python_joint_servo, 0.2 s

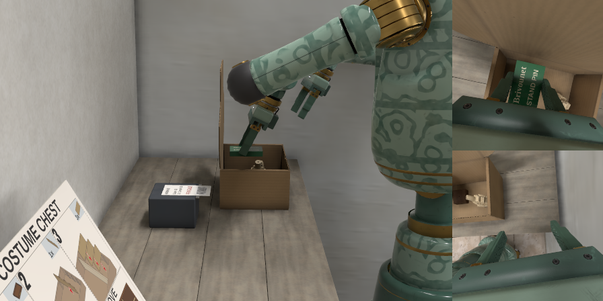R joints 45 49 -49 104 85 -81 22, 511 -219 961, 35 33 -88, 69 -73 0, 85. L joints 65 24 -85 101 81 -121 -27, 474 122 924, 34 26 -90, 60 -80 0, 53. Torso joints 397. Base. Camera -455 1445 1345, 58 -77 -26, -80 -60 0
right.servo_j([0.793, 0.849, -0.854, 1.821, 1.476, -1.421, 0.384])
right.gripper.move(0.085)
left.servo_j([1.142, 0.418, -1.485, 1.762, 1.410, -2.116, -0.466])
left.gripper.move(0.053)
torso.move(0.397)
base.move(0.000, 0.000, 0.000)

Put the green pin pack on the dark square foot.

right.servo_j([0.792, 0.849, -0.853, 1.820, 1.477, -1.420, 0.382])
left.servo_j([1.124, 0.412, -1.488, 1.739, 1.362, -2.076, -0.509])
left.gripper.move(0.043)
